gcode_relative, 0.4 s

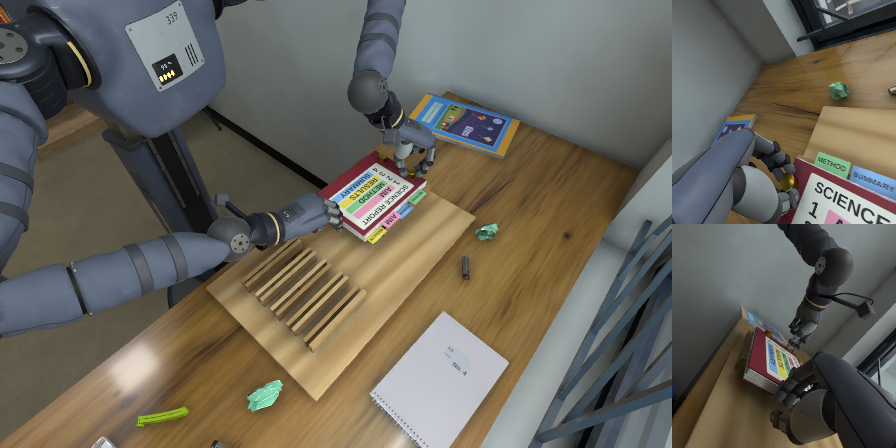R 444 -28 46, 20 46 -87, 34 80 50, 8, tips 15 35 124, 21 58 125, 4 59 125, -12 59 122, -28 61 109. L 551 175 70, 0 0 -100, -77 -64 0, 15, tips 15 -31 124, 24 -60 125, 6 -60 125, -10 -40 65, -21 -39 59. Camera 714 -415 630, -33 53 -78, 87 50 -3

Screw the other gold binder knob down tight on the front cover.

T1 G91 G1 X0.0 Y0.0 Z0.0 A0.0 B0.0 C0.0 S8.1
T2 G91 G1 X0.2 Y0.5 Z-0.5 A0.0 B0.1 C-16.0 S0.0
T2 M100 (thumb) 0.8 -5.8 -2.2
T2 M100 (index) -0.9 3.7 -1.5
T2 M100 (middle) -0.1 3.6 -1.5
T2 M100 (ring) 0.0 0.0 -2.8
T2 M100 (little) 0.8 -1.1 -3.6
